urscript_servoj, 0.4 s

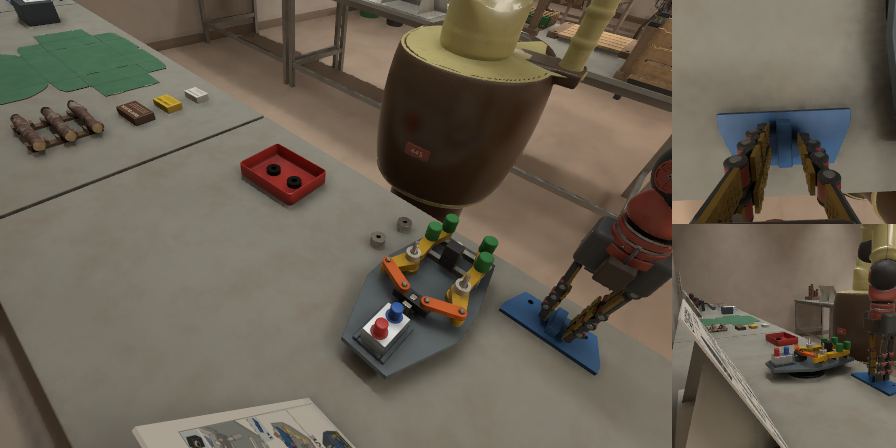R joints -45 28 42 86 0 24 51, 411 387 37, 0 0 -100, -10 -99 0, 30. Torso joints 273. Base. Camera 888 255 504, -60 -39 -70, -61 79 8
servoj([-0.7936, 0.4926, 0.7301, 1.5000, -0.0041, 0.4108, 0.8979])
rq_move(197)
set_torso([0.273])
set_base([0.000, 0.000, 0.0000])

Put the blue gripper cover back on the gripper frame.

servoj([-0.7935, 0.5012, 0.7326, 1.4949, -0.0040, 0.4057, 0.8977])
rq_move(241)
